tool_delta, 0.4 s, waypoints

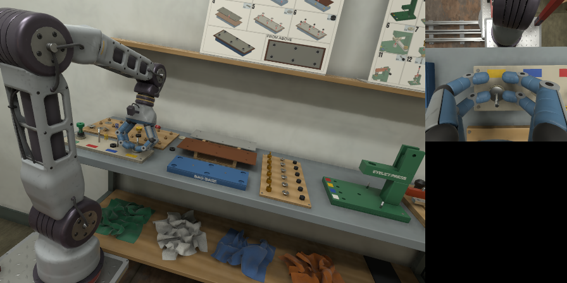R -200 364 755, -8 94 -33, -98 -1 20, 19, tips 18 -18 131, 18 17 130, -18 18 131, -18 -18 131. Base. Camera 379, 6 36 93, 99 -15 0

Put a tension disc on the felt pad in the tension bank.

R503500493500500500510t500496500i500505500m500498495r500501495 B500500500
